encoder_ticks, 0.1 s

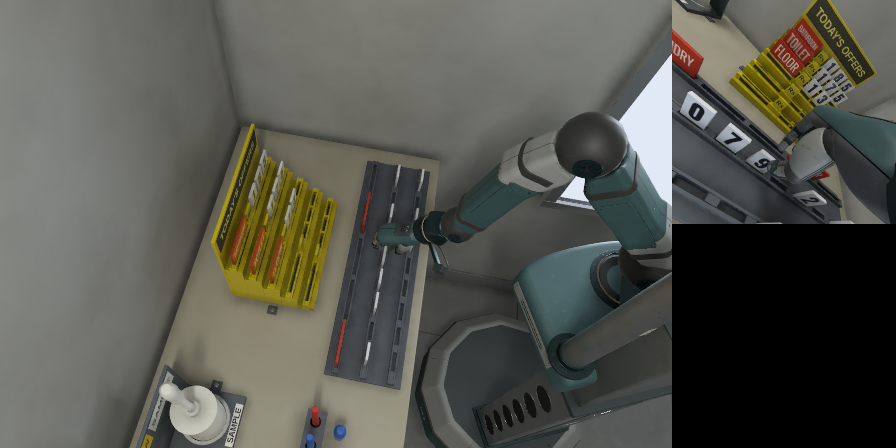R joints -59 36 130 -28 -5, 303 419 69, 10 6 -99, 45 89 10, 10, tips 16 29 124, 15 65 126, 6 43 74. Torso joints 703. Base. Camera -200 691 1245, 45 -13 -88, -22 -98 3
1382,2454,3528,1724,1986,10,16,29,124,15,65,126,6,43,74,703,0,0,2048

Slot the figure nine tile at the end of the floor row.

1382,2473,3523,1711,1986,5,16,33,124,16,59,126,6,43,75,703,0,0,2048
